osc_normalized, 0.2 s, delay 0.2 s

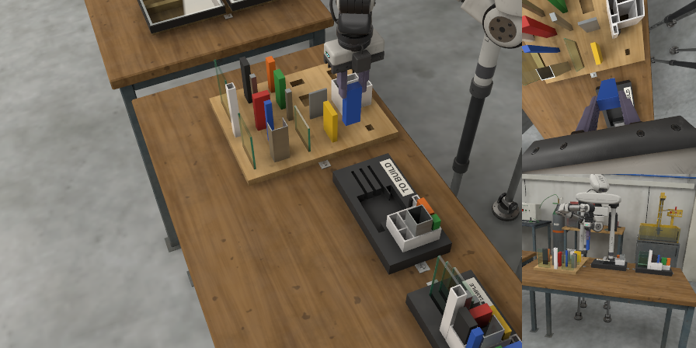R 628 -33 198, 0 0 -100, -99 13 0, 34. Base. Camera 1192 811 1071, -25 -62 -74, -89 45 -8

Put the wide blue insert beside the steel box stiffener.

[0.019, 0.278, 0.019, 0.008, 0.007, 0.000, 1.00, 0.000, 0.000, 0.000]
